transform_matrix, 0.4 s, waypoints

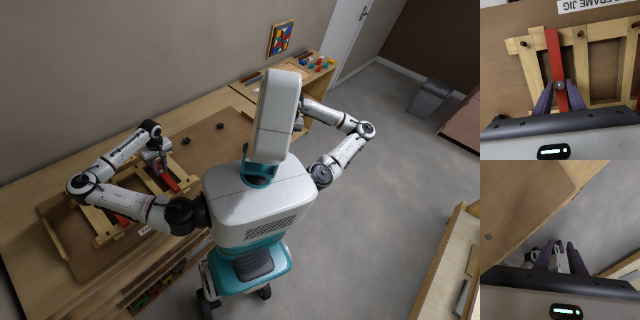R 359 -300 156, 0 0 -100, -43 -90 0, 35. L 434 267 71, 0 0 -100, -39 92 0, 34. Base. Camera -300 267 984, 57 -31 -76, -36 -93 11
right matrix: 0.905 -0.426 0.002 0.359 -0.426 -0.905 0.001 -0.300 0.001 -0.001 -1.000 0.156; gripper: 0.035
left matrix: -0.920 -0.393 -0.002 0.434 -0.393 0.920 0.000 0.267 0.002 0.000 -1.000 0.071; gripper: 0.034
base: 0.000 0.000 0.000

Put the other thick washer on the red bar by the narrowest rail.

left matrix: -0.920 -0.393 -0.002 0.434 -0.393 0.920 -0.001 0.263 0.002 -0.001 -1.000 0.095
